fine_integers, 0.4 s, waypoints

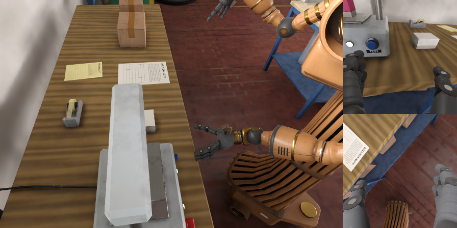R 684 -243 265, 38 16 -91, 4 -99 -16, 126, tips 0 -75 145, 23 74 147, 0 74 147, -23 74 147. L 347 425 63, 80 55 -25, 57 -82 0, 126, tips 0 76 145, 23 -74 146, 0 -74 146, -23 -74 146. Camera 163 910 807, 37 -54 -76, -80 -60 4
68395,-24303,26491,-29200,-50,-5796,12610,0,-7529,14510,2303,7361,14675,0,7361,14675,-2303,7361,14675,34750,42534,6324,-21269,-6653,-16504,12610,0,7562,14467,2303,-7424,14603,0,-7408,14612,-2303,-7397,14621

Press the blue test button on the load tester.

done
